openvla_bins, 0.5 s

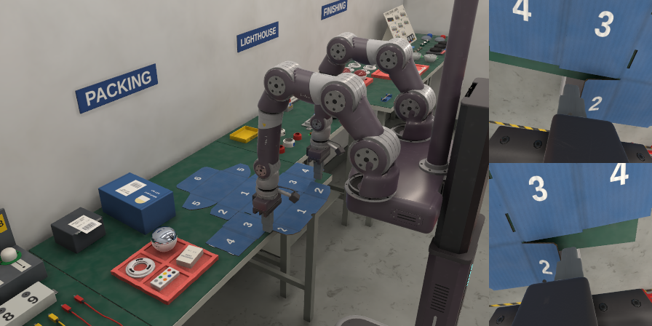R 278 47 1736, 3 88 47, 54 -41 74, 0. L 73 204 1458, 3 88 47, 54 -41 73, 0. Base. Camera 911, -3 -88 -47

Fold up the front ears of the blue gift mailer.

123 146 127 128 128 128 0 135 138 143 128 128 128 0 128 128 128
